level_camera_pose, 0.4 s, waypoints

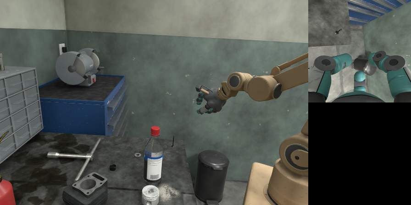R 238 314 903, -45 70 55, 54 -28 79, 35, tips 0 -26 120, 25 14 120, -25 14 120. Camera 550, 2 32 95, 100 -5 0
R559578476455570555554472579035t500500500i500500500m500500500

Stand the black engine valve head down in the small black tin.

R556585476448572546527462589028t500504499i496497498m504497498
